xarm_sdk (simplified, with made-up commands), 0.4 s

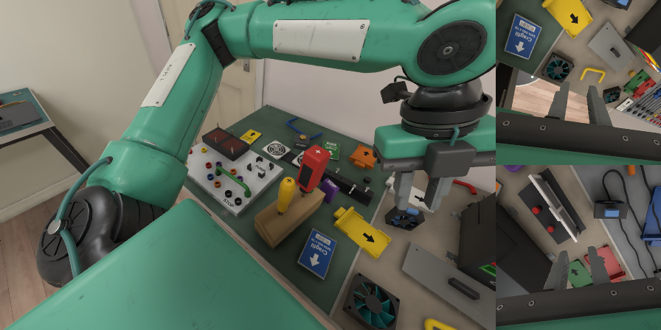R 602 -563 151, -2 9 -100, -36 -93 -8, 28. L 401 -28 240, 0 -36 -93, 49 -81 32, 26. Base. Camera 114 53 475, 51 48 -71, 68 -73 0
right.set_servo_cartesian([602.4, -563.1, 151.4, -175.5, 3.2, -21.0])
right.set_gripper_position(213)
left.set_servo_cartesian([400.8, -28.1, 240.0, 161.3, 9.9, 27.6])
left.set_gripper_position(202)
base.move(0.0, 0.0, 0.0)

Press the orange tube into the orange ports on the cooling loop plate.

right.set_servo_cartesian([617.4, -658.4, 129.6, -177.0, -5.5, -18.0])
left.set_servo_cartesian([399.8, -43.6, 209.4, 154.0, 5.2, 11.6])
base.move(0.0, -0.1, 0.0)
